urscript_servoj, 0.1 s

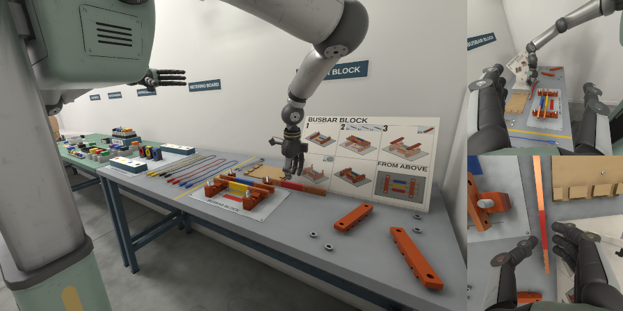R joints 67 37 -94 77 -59 -15 125, 581 -228 69, 13 6 -99, 99 0 13, 23, tips 0 -21 145, 23 19 147, 0 20 147, -23 19 147. L joints -11 51 25 127 -68 40 131, 388 192 448, 14 -98 -15, -98 -12 -14, 126, tips 0 76 145, 23 -74 147, 0 -74 147, -23 -74 147. Torso joints 892. Base. Camera -149 -531 387, 75 60 -29, 61 -79 -7
servoj([1.1619, 0.6441, -1.6452, 1.3361, -1.0296, -0.2690, 2.1841]) # right
rq_move(208) # right
set_thumb([0.000, -0.021, 0.145]) # right
set_index([0.023, 0.019, 0.147]) # right
set_middle([0.000, 0.020, 0.147]) # right
set_ring([-0.023, 0.019, 0.147]) # right
servoj([-0.1889, 0.8954, 0.4436, 2.2160, -1.1849, 0.6948, 2.2920]) # left
rq_move(0) # left
set_thumb([0.000, 0.076, 0.145]) # left
set_index([0.023, -0.074, 0.147]) # left
set_middle([0.000, -0.074, 0.147]) # left
set_ring([-0.023, -0.074, 0.147]) # left
set_torso([0.892])
set_base([0.000, 0.000, 0.0000])

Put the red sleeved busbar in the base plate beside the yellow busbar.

servoj([1.1583, 0.6418, -1.6458, 1.3318, -1.0244, -0.2707, 2.1817]) # right
rq_move(209) # right
set_middle([0.000, 0.019, 0.147]) # right
set_base([0.000, 0.000, 0.0001])
